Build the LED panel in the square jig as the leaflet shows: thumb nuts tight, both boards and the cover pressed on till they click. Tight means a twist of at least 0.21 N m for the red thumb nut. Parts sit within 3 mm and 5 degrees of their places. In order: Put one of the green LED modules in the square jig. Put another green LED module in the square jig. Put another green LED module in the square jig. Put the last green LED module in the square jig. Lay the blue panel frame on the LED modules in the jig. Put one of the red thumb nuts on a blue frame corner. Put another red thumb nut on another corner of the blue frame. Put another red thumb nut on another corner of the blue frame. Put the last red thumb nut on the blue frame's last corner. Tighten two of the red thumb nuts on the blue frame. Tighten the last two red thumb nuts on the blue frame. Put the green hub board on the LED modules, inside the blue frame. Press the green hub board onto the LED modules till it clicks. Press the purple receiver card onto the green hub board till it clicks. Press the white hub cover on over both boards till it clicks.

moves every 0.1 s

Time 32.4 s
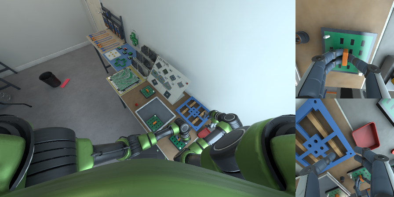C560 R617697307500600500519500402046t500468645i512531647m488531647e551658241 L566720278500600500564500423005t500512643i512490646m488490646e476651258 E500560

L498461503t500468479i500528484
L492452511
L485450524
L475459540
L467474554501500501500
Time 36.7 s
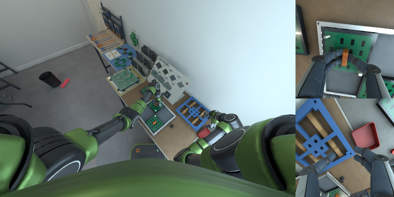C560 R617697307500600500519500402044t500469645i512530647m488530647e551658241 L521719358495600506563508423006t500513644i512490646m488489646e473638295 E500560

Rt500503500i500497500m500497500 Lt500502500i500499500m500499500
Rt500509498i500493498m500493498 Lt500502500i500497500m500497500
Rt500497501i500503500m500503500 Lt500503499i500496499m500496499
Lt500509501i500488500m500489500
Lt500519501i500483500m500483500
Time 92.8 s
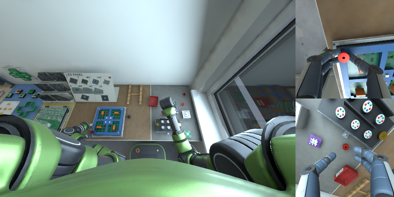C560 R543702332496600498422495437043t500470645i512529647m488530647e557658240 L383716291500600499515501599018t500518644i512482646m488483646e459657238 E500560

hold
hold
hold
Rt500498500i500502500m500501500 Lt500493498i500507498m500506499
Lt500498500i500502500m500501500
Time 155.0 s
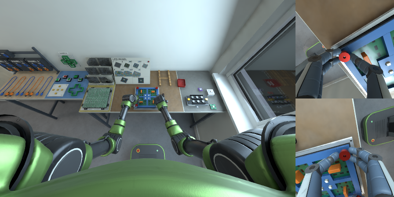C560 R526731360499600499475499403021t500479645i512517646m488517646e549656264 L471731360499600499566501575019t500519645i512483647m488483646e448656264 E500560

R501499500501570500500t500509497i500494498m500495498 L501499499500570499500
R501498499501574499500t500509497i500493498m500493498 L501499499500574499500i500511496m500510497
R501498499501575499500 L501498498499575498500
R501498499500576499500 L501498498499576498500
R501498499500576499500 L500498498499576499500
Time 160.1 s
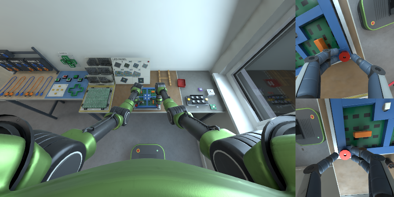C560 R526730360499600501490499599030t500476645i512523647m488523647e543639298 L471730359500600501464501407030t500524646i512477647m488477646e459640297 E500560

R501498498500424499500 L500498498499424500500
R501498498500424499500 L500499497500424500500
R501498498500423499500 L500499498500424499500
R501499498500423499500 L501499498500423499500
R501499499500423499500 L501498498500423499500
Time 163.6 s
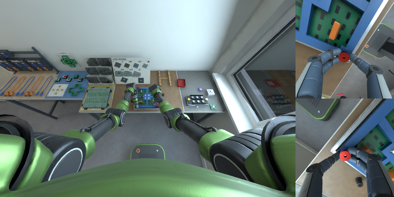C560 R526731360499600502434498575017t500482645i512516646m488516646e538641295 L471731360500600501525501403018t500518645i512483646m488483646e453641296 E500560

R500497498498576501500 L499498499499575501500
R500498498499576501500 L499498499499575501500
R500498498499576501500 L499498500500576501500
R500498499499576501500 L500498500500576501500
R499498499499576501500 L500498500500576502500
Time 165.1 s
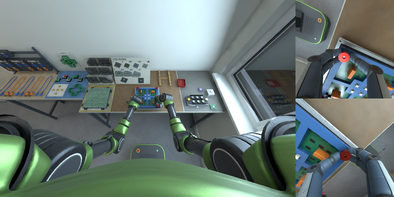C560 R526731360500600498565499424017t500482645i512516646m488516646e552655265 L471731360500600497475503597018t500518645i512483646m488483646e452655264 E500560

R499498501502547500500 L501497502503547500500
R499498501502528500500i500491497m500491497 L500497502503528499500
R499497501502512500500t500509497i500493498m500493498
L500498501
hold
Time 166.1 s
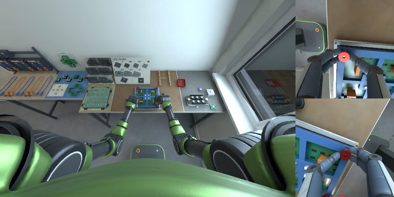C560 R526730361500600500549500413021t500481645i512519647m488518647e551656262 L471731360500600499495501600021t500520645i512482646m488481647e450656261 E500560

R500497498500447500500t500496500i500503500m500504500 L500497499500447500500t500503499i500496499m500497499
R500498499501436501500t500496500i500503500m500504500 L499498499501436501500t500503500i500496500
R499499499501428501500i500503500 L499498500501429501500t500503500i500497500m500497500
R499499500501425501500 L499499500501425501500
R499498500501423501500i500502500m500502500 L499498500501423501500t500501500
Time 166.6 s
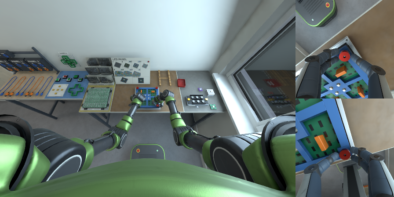C560 R525730360501600501599499487028t500476645i512522647m488522647e552653272 L470730360501600499417501556028t500524645i512478646m488478647e454654270 E500560

R499498499500423501500 L499498499501423502500i500499500m500499500
R499498498500423501500 L499498499500423502500
R500498498499424501500 L500498498500423501500i500498500m500499500
R500498497499424500500 L499498498500423500500t500501500
R500498497499424499500t500499501 L499498497499424500500
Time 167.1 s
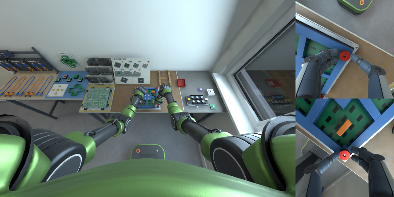C560 R525730360500600502566499575030t500476645i512523647m488523647e548645291 L471730360500600501407501463030t500524645i512477646m488477647e460645288 E500560

R500498497499423499500 L499499497499424500500
R500498498499423499500t500499500 L500498497499424500500
R501498498499423499500 L500498497499423500500
R501498498499424499500 L500498498499423500500
R501498498500424499500 L500498498500423499500
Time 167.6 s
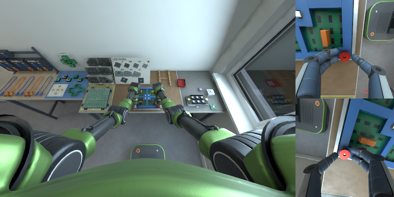C560 R526730360499600501455499589031t500475645i512523647m488523647e541638299 L471730359499600501500501400031t500525645i512476646m488477647e457639299 E500560

R500498498500424499500 L500498498500424499500
R501498498500423499500 L500499498500424499500
R501498498500423499500 L501499498500424499500
R502499499500423499500 L501499498500423499500
R501499499501424499500 L502498498500423499500
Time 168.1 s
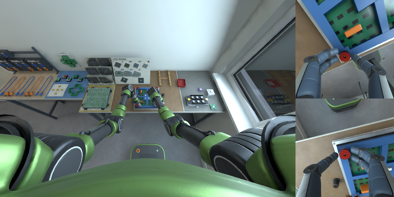C560 R526730360498600500400498502031t500475645i512523647m488524647e539646285 L471730360499600500588501453031t500525645i512476646m488477647e450647288 E500560

R501499499501424499500 L501498499500423499500
R501499499501424499500 L501499499501424499500
R501499499501424499500 L501499499501424499500
R501500500502425500500 L501500500501425500500
R500500500502435500500 L501500500502435500500
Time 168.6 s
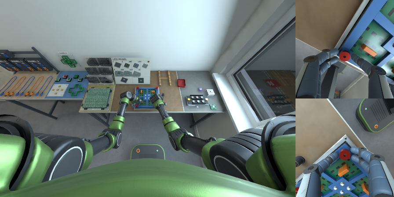C560 R526730360500600499450499413031t500475645i512523647m488524647e546654268 L471730360499600498584502555031t500525645i512476646m488477647e448654269 E500560

R500500501503457500500 L501500501502457499500
R501499501502478500500
hold
L500500499501498500500
R500500499 L500499499
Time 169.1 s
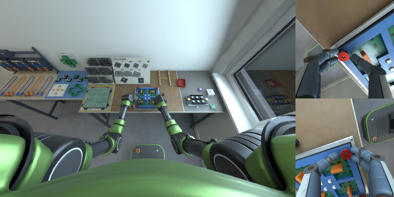C560 R526730361500600500476500403031t500475645i512523647m488524647e549656263 L471731361500600500565500576031t500525645i512476646m488477647e448656264 E500560

hold
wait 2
R500500498
R500500498
hold
hold
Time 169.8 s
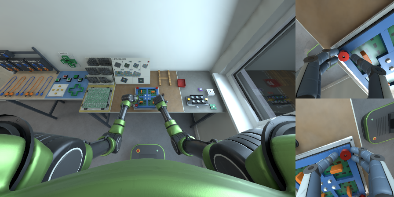C560 R526730361500600500476500403031t500475645i512523647m488524647e549656263 L471730361500600500565500576031t500525645i512476646m488477647e448656263 E500560

R500500498500482500500t500502500i500497500m500497500 L499500499500481501500t500498500i500502500m500502500
R500500498500465500500t500510500i500494500m500494500 L499500499500465501500t500490500i500510500m500505500
R500500499501468500500t500507500 L500500499500468500500t500493500
R500498501501485501500i500494500m500494500 L501499500501485500500i500504500m500505500
R500499500500512501500t500501500i500499500m500499500 L501500499500512500500t500501500i500499500m500505500
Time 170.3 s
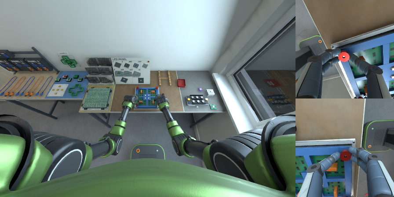C560 R526731361500600500505500400021t500481646i512518647m488519647e550656261 L471731361500600500540501592020t500519646i512482647m488481647e448656262 E500560

R500499499500534500500t500506498i500495498m500495498 L501500498500534500500t500499500i500501500m500501500
R500500499500551500500t500512495i500492496m500491496 L500500498500551500500t500494498i500506499m500503499
R501499500500563499500t500516493i500490496m500488495 L500500499500563499500t500489496i500510497m500505498
R501499500501570499500 L501499499500570499500i500507498
R501498500501574499500m500488496 L501499499500574498500t500488496i500507498m500506498
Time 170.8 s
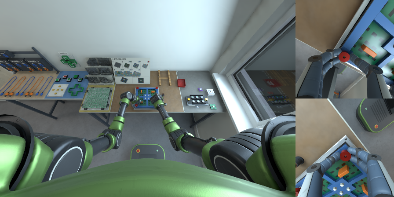C560 R526731360499600499434499425017t500483645i512515646m488519646e546654267 L471731360498600500593502537018t500518645i512483647m488483646e448655268 E500560

R501498500501575499500t500514495 L501498499500575498500t500487495i500508497m500507497
R501498500501575499500i500491497m500487496 L500498499499576499500t500486495i500510497m500508497
R501498500500575499500 L500498499499576499500t500485494i500511496m500509497
R501498499499576499500 L500498499499576499500
R500498499499576500500 L500498499498575500500
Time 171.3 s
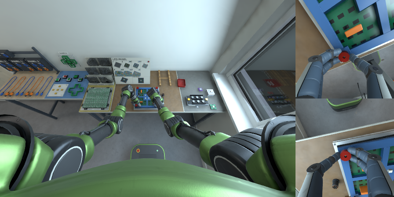C560 R526731360499600501402499521017t500483645i512516646m488518646e539647285 L471731360499600501578501437017t500518645i512484646m488483646e449647287 E500560

R500498499499576500500 L500498499498575500500
R500498498499575500500 L499498499498575501500
R500498498499575500500 L499498499499576501500
R500498498499575501500 L499498499499576501500
R500498498499576501500 L499498499499576501500
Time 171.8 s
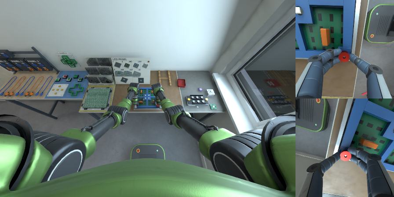C560 R526731359501600502460499592017t500483645i512516646m488519647e540638299 L471731359501600501494501400017t500518645i512484646m488484646e456639299 E500560

R500498499499576502500 L499498499499576501500
R499498499499576502500 L499498500499576502500
R499498499499576502500 L500498500500576502500
R500498499500576502500 L500498500500576502500
R500498499500577502500 L499498500501576501500
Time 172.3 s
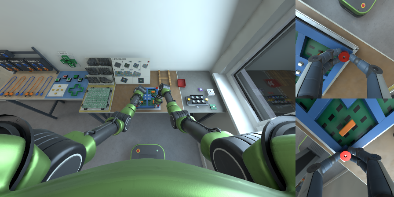C560 R526731360501600501568499573017t500482645i512516646m488518647e548643293 L471731359501600499406501467017t500518645i512484646m488483646e461644290 E500560

R500498499500577502500 L499498500501576501500
R500498499500577502500 L499498500501576501500
R500498499501576502500 L500498500501575502500t500487495i500510496m500508497
R500498499501576502500 L500498500501575501500t500490496i500508497m500505498
R500498499502576501500 L500498499501575501500
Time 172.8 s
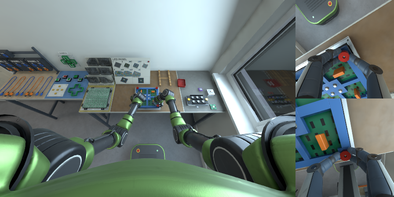C560 R526731360501600499597498475017t500482645i512515646m488518646e552653274 L471731360501600498425502566017t500518645i512483646m488483646e456653272 E500560

R500498499502575501500 L500498500502573500500t500488496i500509497m500507498
R500498500502569501500 L500498500502568500500t500487495i500510496m500508497
R500498500502564501500 L500498500502563500500t500486495i500512496m500510497
R499498500503547501500 L500497500502547500500
R499498500503528501500 L499497501
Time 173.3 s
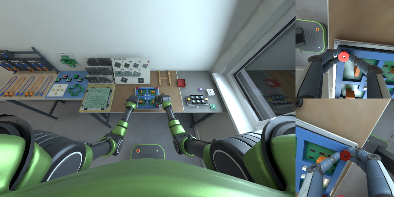C560 R526731360500600499543499410017t500482645i512515646m488518646e551656262 L471731360499600499502501600017t500517645i512483647m488483646e450656261 E500560

L499498501502512500500t500489496i500510496m500508497
L500498500t500491497i500509497m500506498
hold
Lm500507498
Rt500510496i500495498m500492497 L500498499500499500500t500494498i500506498m500504499
R500497500501498500500t500502499i500499499m500498499 L500497499500497500500t500498500i500501500m500501500
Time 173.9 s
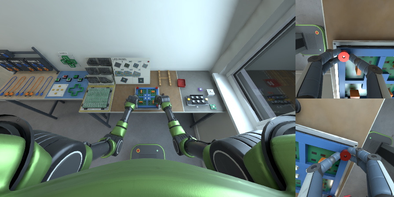C560 R526731360500600500538500407017t500482645i512515646m488518647e551656261 L471731361499600500508500600018t500517645i512483647m488482646e449656261 E500560

R500497499500491500500t500499500i500501500m500501500 L500497499500491500500t500501500i500499500m500499500
R500497499500475500500t500497500i500502500m500502500 L500497498500475500500t500502500i500498500m500498500
R499497499500459500500t500496500i500503500m500503500 L499497498500459500500t500503499i500497499m500497499
R499497499500444500500t500496500i500504500m500504500 L499498498500444500500t500504500i500496500m500496500
R499498499501435501500t500497500m500503500 L499499499501435500500i500496500m500497500
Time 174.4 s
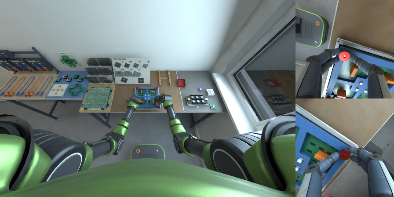C560 R526731360501600499563499422025t500478645i512518646m488521647e552656264 L471730360500600499479501598024t500521645i512480647m488480646e451656263 E500560

R499498500501429501500i500503500 L499499500501429501500t500502500
R499498500501426502500i500502500 L499499501501426501500i500499500
R499498500501426501500i500502500 L499498500501425501500i500499500m500499500
R499498499500426501500 L499498499501425501500
R500498498500426501500 L499498498500426501500t500501500
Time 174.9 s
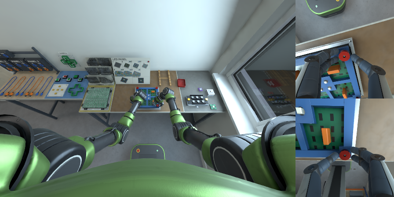C560 R525730360501600501598499521030t500476645i512523646m488523647e551650280 L470731360501600500403501524030t500524645i512477647m488477647e458651278 E500560

R500498497499426500500i500501500 L500498498500426501500
R500498497499426500500 L500498498499426501500
R500498497499426500500 L499498498499426500500
R500498498499426500500 L499498497499426500500
R500498498499426499500 L499498497499426500500
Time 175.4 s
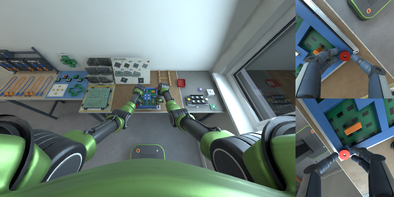C560 R526731359499600501530499595030t500476645i512523646m488523647e546641296 L471731359500600501430501428031t500525645i512476647m488477647e460641295 E500560

R500498498500426499500 L500498498500426500500
R500498498500426499500 L500498498500426500500
R501498498500426499500 L500498498500426500500
R501498498500426499500 L500498498499426499500
R501498498500426499500 L500499498499426499500
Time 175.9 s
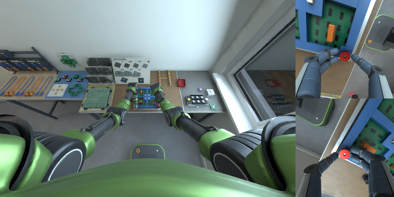C560 R526730360499600501433498574030t500476645i512523646m488523647e539640295 L471730359499600501527501404031t500525645i512476647m488477647e454641297 E500560

R501499498500426499500 L501499498500426499500
R501499499500426498500 L501499498500426499500
R501499499500426498500 L501498498500426499500
R502499499501426499500 L501499499500426499500
R501500499501427499500 L501500499501427499500
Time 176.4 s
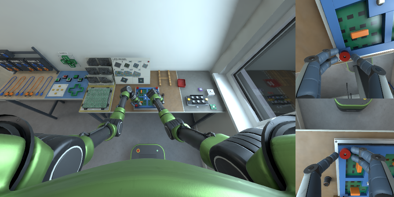C560 R526730360499600500401499489030t500476645i512523646m488523647e541650279 L471730360499600500594501465031t500525645i512476647m488477647e448650281 E500560

R502500499501443499500 L502500499501443499500
R501500499501466499500 L502499499501465499500
R501500500501485500500
R500500500
hold
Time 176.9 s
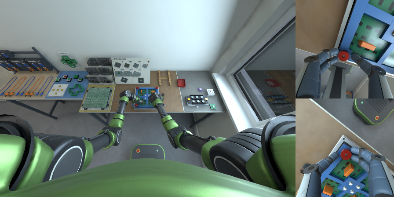C560 R526730361500600500425500434030t500476645i512523646m488523647e544653271 L471731360500600500597500526031t500525645i512476647m488477647e447654272 E500560

hold
R500500498500481500500t500505500i500495500m500495500 L499500499500481500500t500495500i500506500m500505500
R499500498500465500500 L499500499500465500500
R500500498501469500500m500495500 L499500499501468500500m500505500
R500499498501488500500t500505500i500499500m500494500 L500499499501488500500t500495500i500506500m500505500
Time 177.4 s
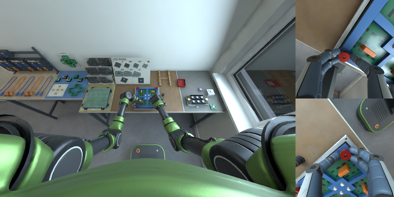C560 R526731360500600500445500416022t500480645i512520646m488519647e547655267 L471731360500600499586500551022t500521645i512481647m488481647e448655268 E500560

R501499499501519500500t500505500i500501500m500498500 L500500499500519500500t500499500i500501500m500501500
R501500499500545500500t500502499i500498500m500498499 L500500499500545501500t500494498i500504498m500504498
R501500499500562500500t500506497i500495498m500495497 L500500499500563500500t500489496i500508497m500508497
R500500499500570500500t500507497i500493498m500493497 L500500499500570500500t500485494i500511496m500511496
R501499498500572499500i500495499m500494498 L500499498499573499500
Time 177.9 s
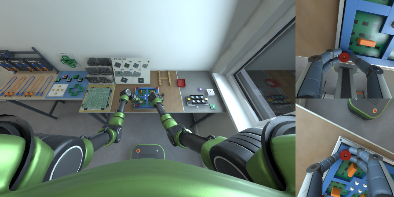C560 R526731360499600500409499458019t500482645i512518646m488517646e542652275 L471731360499600500600501498018t500519645i512484646m488483646e448652277 E500560

R501498498499573499500t500507497i500495498m500494498 L500499498499573499500
R500498498499573499500t500509497i500494498m500493498 L500499498499573499500t500486495
R500498498499572500500t500510496i500492497m500491497 L499498498498573500500
R500498498499572500500t500509497i500493498m500492498 L499498498498573500500
R500498498499572500500t500511496i500492498m500491497 L499498498498573500500
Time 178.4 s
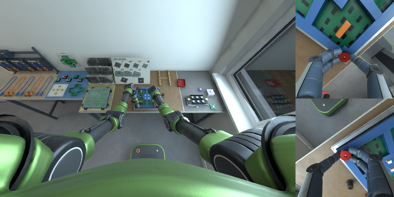C560 R526731359499600501417498555018t500482644i512518646m488517646e538642293 L471731360500600501550501413018t500519645i512485646m488483646e452642295 E500560

R500498499499572500500t500509497i500493498m500492498 L498498498499573500500
R500498499499573500500t500511496i500492498m500491497 L498498498499573501500
R500498499499573500500t500512495i500491497m500490496 L498498499499574501500
R500498498499569500500t500513495m500489496 L498498499499570501500
R500498498499550500500i500490497 L498498499499551501500
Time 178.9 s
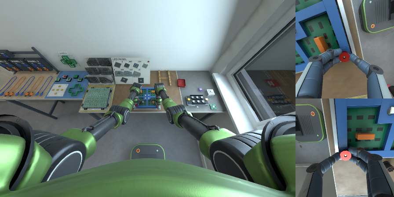C560 R525731359500600501503499600017t500483644i512517646m488517646e543639299 L471731359501600500452500412018t500519645i512485646m488483646e459639298 E500560

R500498498499528501500
R500498499
L498498500501504501500
hold
hold
